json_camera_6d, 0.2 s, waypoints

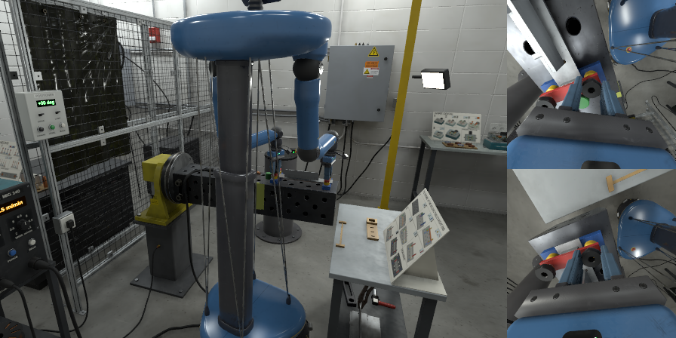R 414 41 1700, -1 95 32, -47 28 -84, 35. L 128 9 1787, -1 95 31, -78 19 -60, 35. Base. Camera 791, 1 -95 -31
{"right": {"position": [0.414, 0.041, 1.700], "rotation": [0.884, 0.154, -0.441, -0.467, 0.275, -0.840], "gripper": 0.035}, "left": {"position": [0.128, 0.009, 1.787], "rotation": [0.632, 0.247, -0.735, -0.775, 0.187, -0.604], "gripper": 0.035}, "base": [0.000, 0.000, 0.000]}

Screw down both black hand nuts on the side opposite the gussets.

{"right": {"position": [0.413, 0.041, 1.700], "rotation": [0.547, 0.267, -0.793, -0.837, 0.157, -0.524], "gripper": 0.000}, "left": {"position": [0.128, 0.009, 1.789], "rotation": [0.168, 0.309, -0.936, -0.986, 0.039, -0.164], "gripper": 0.000}, "base": [0.000, 0.000, 0.000]}
